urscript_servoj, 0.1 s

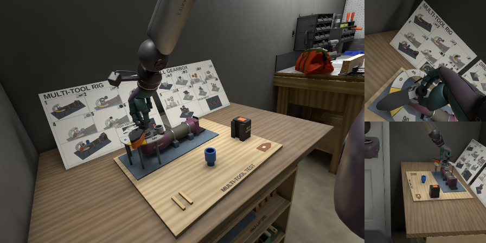R joints -6 52 13 89 94 -11 -98, 649 168 149, 1 0 -100, 98 18 0, 27, tips 15 26 125, 25 68 126, 6 67 126, -10 40 66, -22 39 60. Torso joints 856. Base. Camera 106 313 373, 81 -44 -40, -52 -85 -12
servoj([-0.1059, 0.9149, 0.2344, 1.5619, 1.6429, -0.1902, -1.7098])
rq_move(183)
set_thumb([0.015, 0.026, 0.125])
set_index([0.025, 0.068, 0.126])
set_middle([0.006, 0.067, 0.126])
set_ring([-0.010, 0.040, 0.066])
set_little([-0.022, 0.039, 0.060])
set_torso([0.856])
set_base([0.000, 0.000, 0.0000])

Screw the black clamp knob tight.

servoj([-0.1229, 0.9175, 0.2226, 1.5591, 1.6383, -0.2099, -1.6650])
rq_move(224)
set_thumb([0.015, 0.027, 0.125])
set_index([0.024, 0.064, 0.125])
set_middle([0.006, 0.065, 0.125])
set_little([-0.021, 0.039, 0.060])
set_base([0.000, 0.000, 0.0001])
